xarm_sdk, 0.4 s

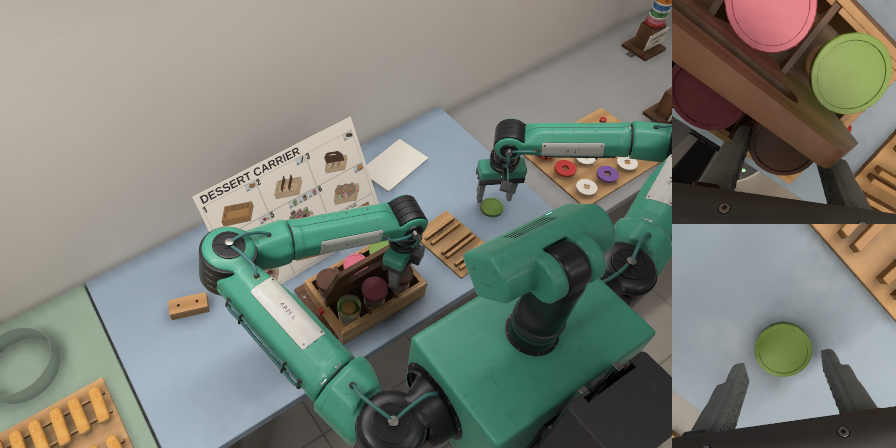R 483 -388 50, -1 0 -100, 49 87 0, 65. L 413 -37 89, 1 -1 -100, 49 -87 1, 58. Base. Camera -158 456 1280, 52 -30 -80, -53 -84 -3
right.set_servo_cartesian([483.4, -388.0, 50.1, -179.9, -0.3, 150.6])
right.set_gripper_position(503)
left.set_servo_cartesian([412.7, -37.4, 88.7, 179.2, -0.1, 29.5])
left.set_gripper_position(447)
base.move(0.0, 0.0, 0.0)

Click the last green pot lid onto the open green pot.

right.set_servo_cartesian([483.4, -387.3, 45.6, -179.8, -0.2, 150.6])
right.set_gripper_position(566)
left.set_servo_cartesian([412.2, -37.3, 92.8, 179.1, 0.0, 29.5])
left.set_gripper_position(563)
base.move(0.0, -0.1, 0.0)
